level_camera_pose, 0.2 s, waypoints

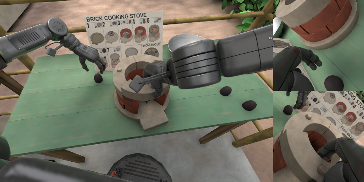R 50 350 252, 0 100 0, -35 0 94, 44, tips 16 18 124, 23 77 125, 6 77 125, -10 43 56, -22 41 51. L -221 459 452, 0 100 0, -99 0 12, 62, tips 15 -8 124, 24 -85 126, 7 -85 126, -10 -40 66, -22 -39 60. Base. Head 11 52. Camera 1342, -1 82 57, 100 1 0
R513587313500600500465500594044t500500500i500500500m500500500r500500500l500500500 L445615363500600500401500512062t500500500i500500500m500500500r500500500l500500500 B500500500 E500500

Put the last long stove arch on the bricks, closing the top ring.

R512596313500600501467500594029t503536488i499481496m499481494r500499501l501498501 L445615363500600500401500512063i500499500r500501499
